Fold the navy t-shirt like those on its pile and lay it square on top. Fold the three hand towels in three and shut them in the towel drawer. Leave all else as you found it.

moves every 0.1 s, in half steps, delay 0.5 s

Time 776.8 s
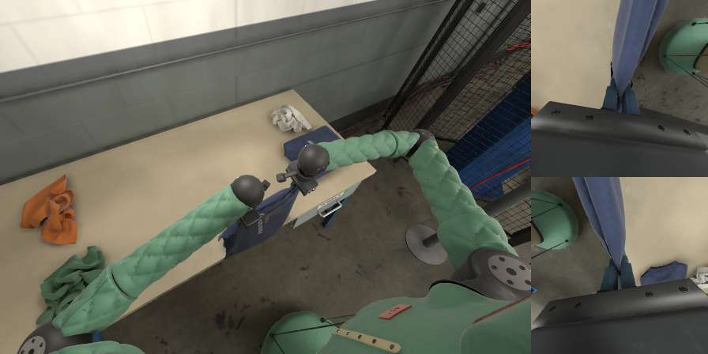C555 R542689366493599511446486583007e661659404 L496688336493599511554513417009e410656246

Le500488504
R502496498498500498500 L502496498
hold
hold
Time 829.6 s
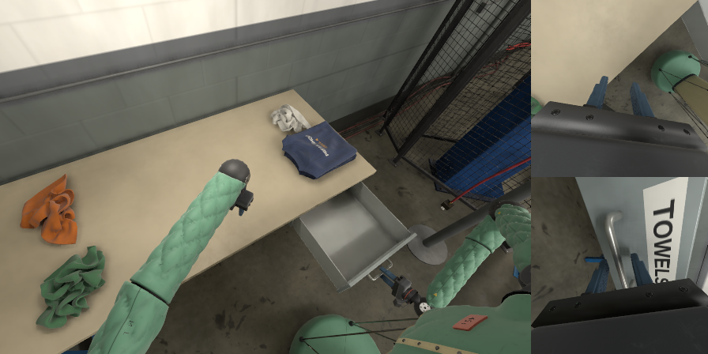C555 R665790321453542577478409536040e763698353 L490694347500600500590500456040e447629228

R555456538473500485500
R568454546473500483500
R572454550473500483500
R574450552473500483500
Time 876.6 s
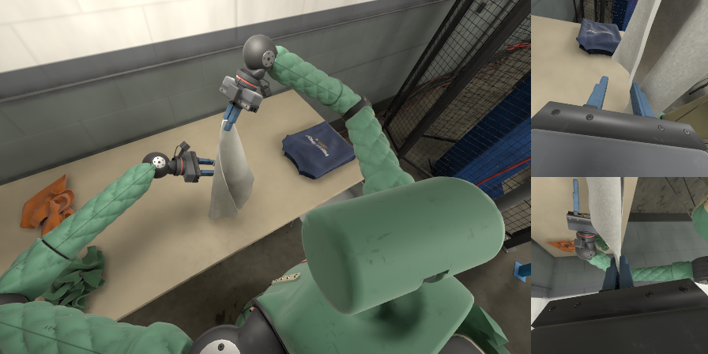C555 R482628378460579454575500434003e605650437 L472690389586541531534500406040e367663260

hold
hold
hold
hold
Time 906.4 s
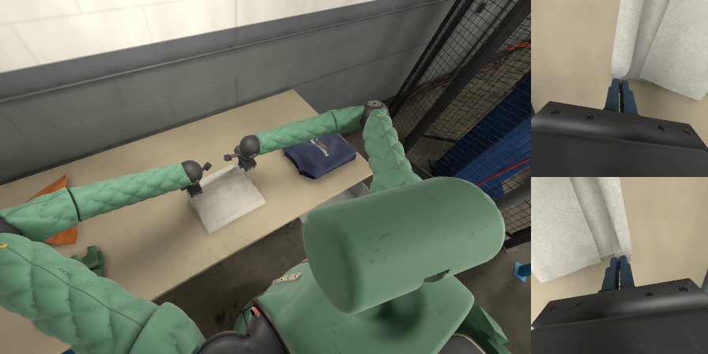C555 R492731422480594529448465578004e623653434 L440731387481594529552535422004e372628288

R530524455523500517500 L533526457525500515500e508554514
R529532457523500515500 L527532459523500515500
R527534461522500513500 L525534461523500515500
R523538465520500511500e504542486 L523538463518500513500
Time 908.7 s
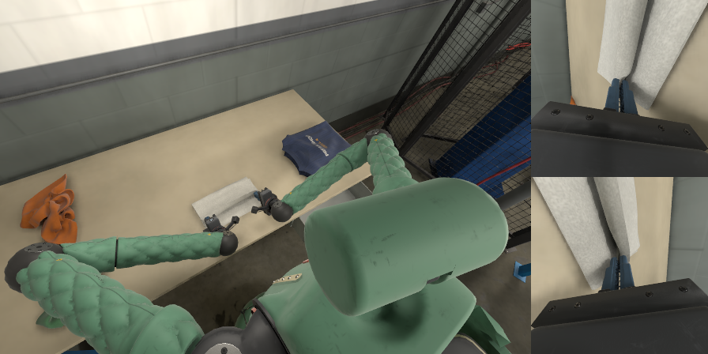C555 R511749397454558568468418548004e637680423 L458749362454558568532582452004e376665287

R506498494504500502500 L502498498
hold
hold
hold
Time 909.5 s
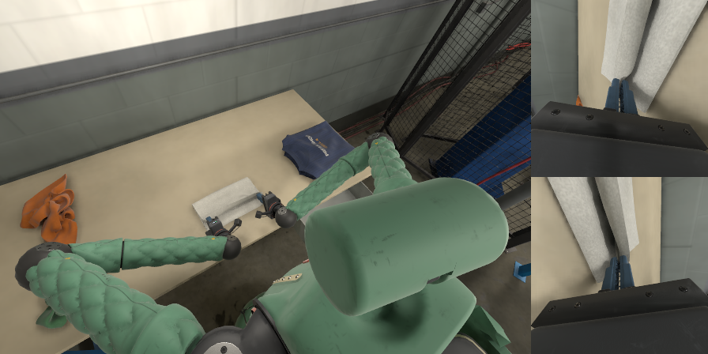C555 R514749394452550572472413542004e639683421 L460749362452550572528587458004e378669289

hold
R500496496
hold
hold
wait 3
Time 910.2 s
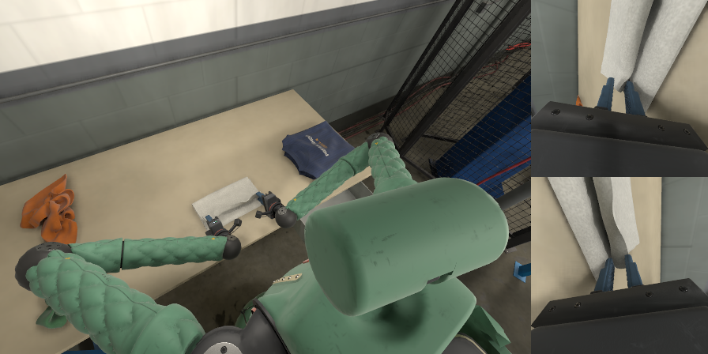C555 R514749394452550572472413542020e639683421 L460749362452550572528587458020e378669289

R502498494 L502498494e498508492
R506498490 L506498488e497520482
R511496480 L511496480500500498500e499532470
R517496471500500498500 L515494475e501526478
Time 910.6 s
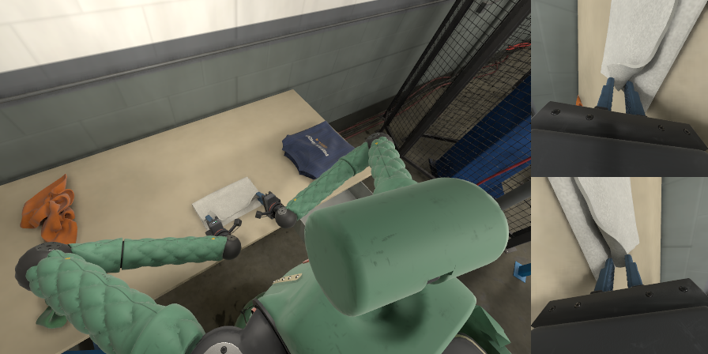C555 R514749394452550572472413542020e639683421 L460749362452550572528587458020e378669289

R521496465 L521496467
R523496463498500498500 L523496463498500498500
R521494467e502502498 L523496465
R515494475496500498503 L517494473496500498503
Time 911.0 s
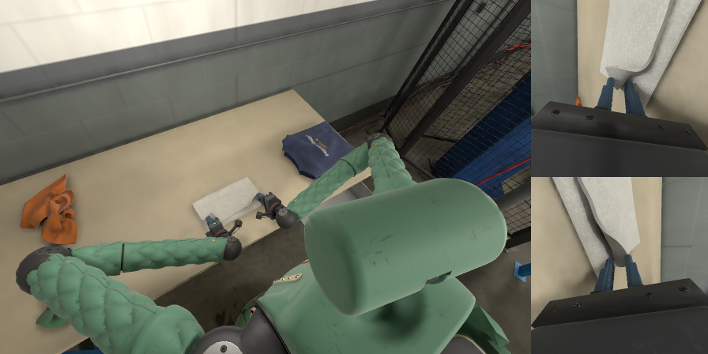C555 R515749393452550572472413542020e639683421 L460749361452550572528586458020e378671287

R505490484488500492500 L511488484488500492500
R498484492479500485505 L508482490479500485505e486472490
R492474494473500481500 L506472496473500481500e482456493
R488462494469500479500 L508462498469500479503e482450495
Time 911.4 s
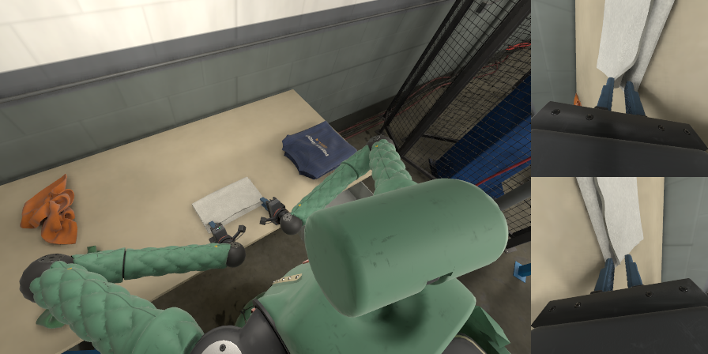C555 R519748386452552571471414543020e641685420 L465748354452552571529585457020e378676284

R484454493469500479500 L508456500469500479500e484448497
R482450493471500481504 L510452502471500481500
R482454495475500483500 L508454502475500483500
R484460497480500487500 L508460502482500487500
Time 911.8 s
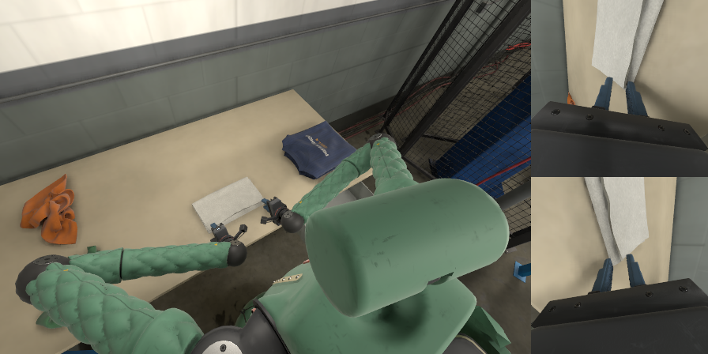C555 R520747384456560567467420550025e641683421 L467747352455560566534580450025e377675283

R490472496488500490500 L506474500488500492500
R494480498492500494500e486476510 L504482500492500494503
R496492498e492486506
L500496498
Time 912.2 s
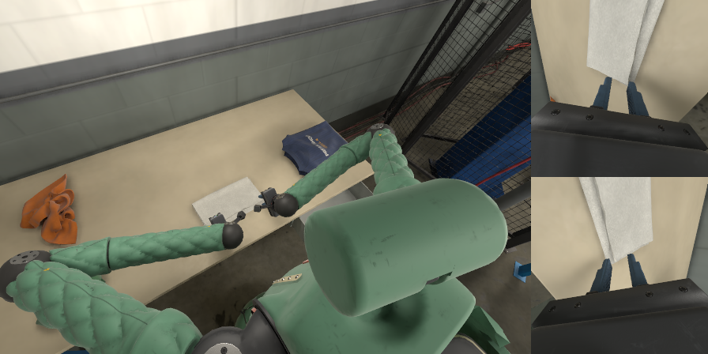C555 R517737383467580549455441567029e637674425 L469737352467581549545559433028e374665282

hold
hold
hold
hold
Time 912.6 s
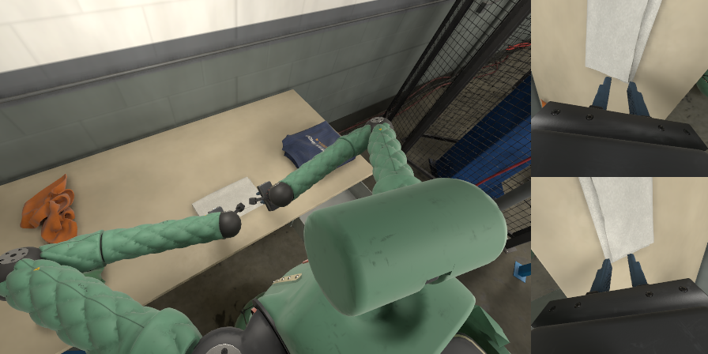C555 R515732383472586542452450572029e633668428 L470732353472587542549550429031e373659283

L498496496500498500500
R496496496500500500503 L496496494498498498500
R492496494498500498500 L494492492498496496500
R488498490496500498504 L490490490498494494503
R484498489496500496500 L484486489498490492500
R480498487496500496500 L478484487496488490504
R476500487494500496500 L471480483494486486500e480476453
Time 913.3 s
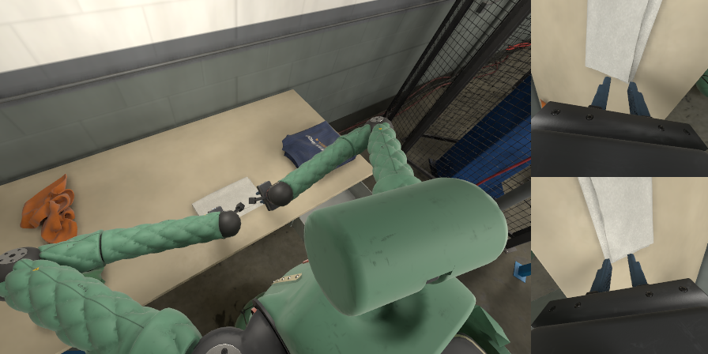C555 R514732383472586542452450572029e633668428 L470732352472587541549550429031e372659282

R473502485492500494504 L465478479493484484503
R473502485492500494500 L461476477493484484500
R473504485492500494503 L457474477493482484500
R473504485492500494500 L451472478493482484500
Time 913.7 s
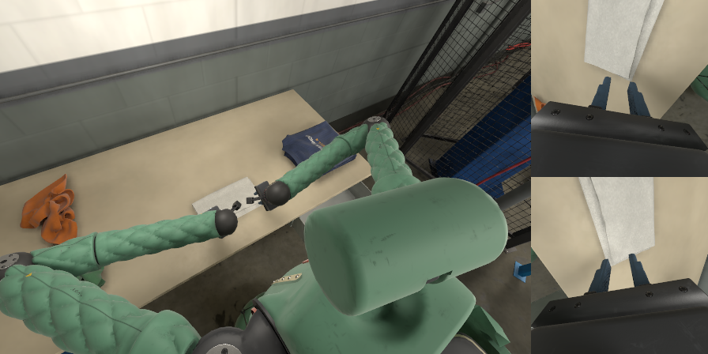C555 R512732381474588540451452573033e629669429 L468730351474588539554547430034e371658278

R475506485492500494500 L451474478493482484504
R480506487492500494500 L449472478491482484500
R480508489492500494505 L445472478491482484503
R480508489492500496500 L443472478493482484500e493470424
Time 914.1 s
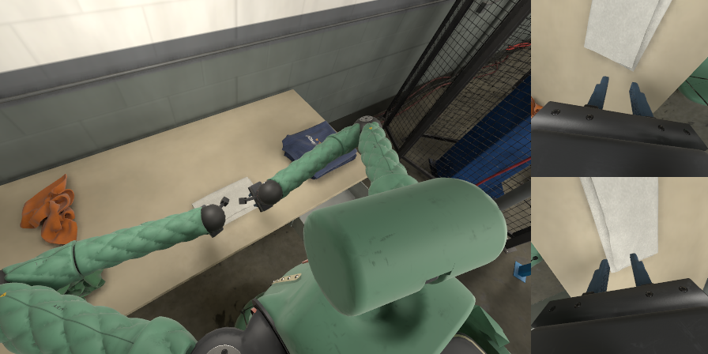C555 R507733379477591535449458575037e622670431 L461726347480593532566537435038e366653266

R482510491492500496500 L441470476493482484500
R486508492492500494500e476500503 L439470476491482484500
R486508492492500494504 L437470476491482484505
R486510492492500494500 L437470478493482484500
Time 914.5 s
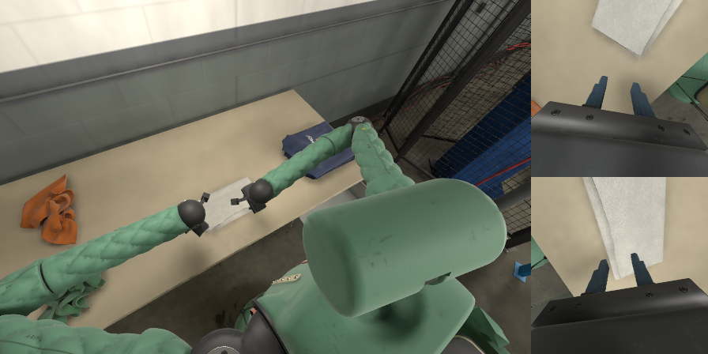C555 R501735376481594529448465578040e614672431 L450721343487596524579525443042e363648249

R488512492492500494500 L435468474491480484504
R490512494492500496500 L433468476492476490500
R492514496494500498500 L431468476490470496504
R494516496496500498500 L423468479488464500500e505482472
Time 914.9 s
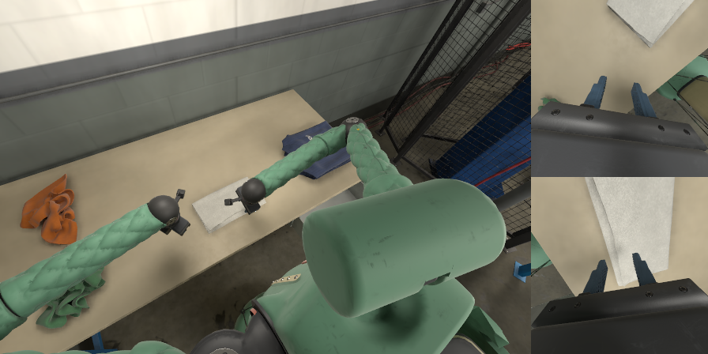C555 R497737374484596524447471580045e608673431 L438716338495598518587513452045e361642231

R494516496496500496500 L417466479486464502504e503480476
R492520496496500496500 L411466479486464502500e503482478
R492522496496500498500 L407466479488464500503
R494522498496500498500 L405464481488464500500
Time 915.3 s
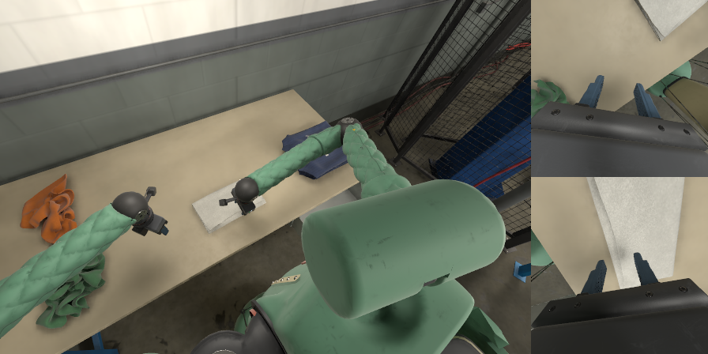C555 R494739373489598518446479581049e605674431 L424710333504599513594500465054e363639215

R496522498496500498500 L407466479488466500503
R498520498496500498500 L415470483490470502500
R500518498496500498500 L423474487490474502500
R500514500 L438476488492478502500
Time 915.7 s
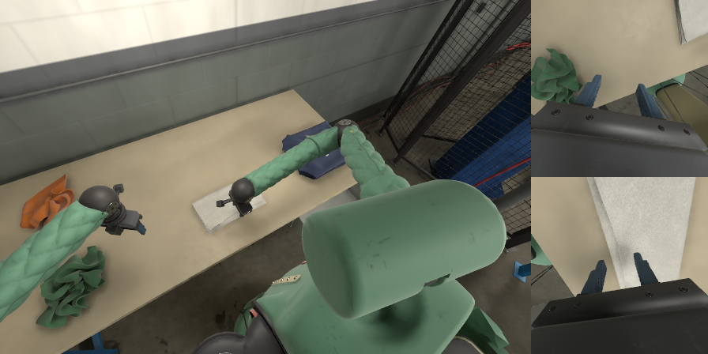C555 R491744372491599514445483582049e602677431 L404702328502600504600498493062e364635207

R500510500498500498500 L454480492494484502500
R502506500 L470486493496490502500
R502504500 L484490497498494500500
L494494496
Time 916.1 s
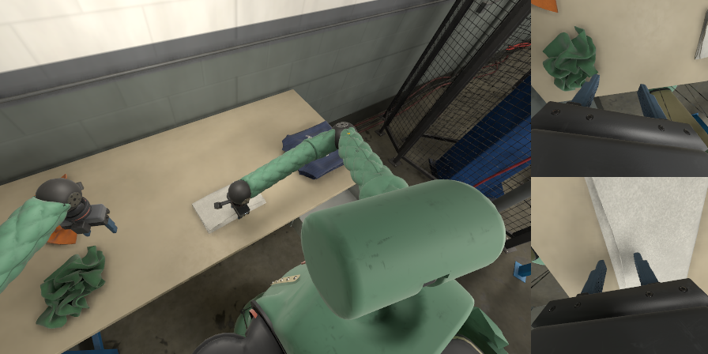C555 R490749372493599511445487582049e601679430 L384696324503600496598498518068e365633201

L500496498
hold
hold
hold
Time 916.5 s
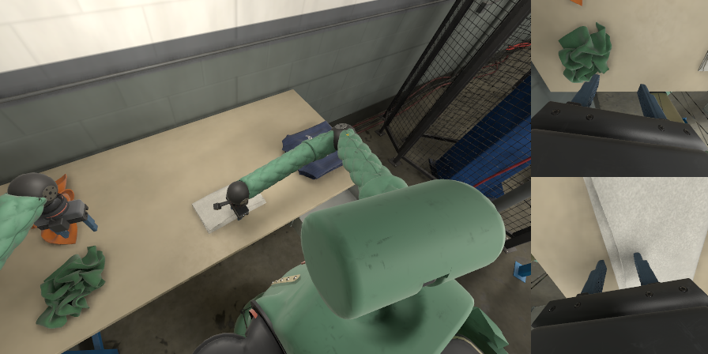C555 R489752372495599509445489583049e600681429 L372693322503600492595500531068e366632200

L504496500
R504498500 L506496502
hold
R504498500
hold
L504496498
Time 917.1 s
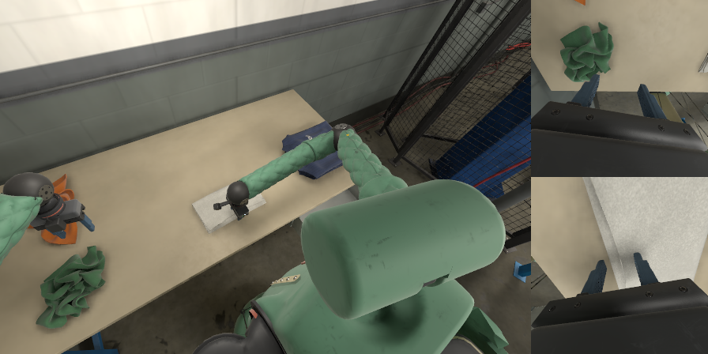C555 R489752372494599509445489583049e600681429 L371692322503600492595500532068e366632200

hold
R502500500
R504502500
R504504500
R502504498
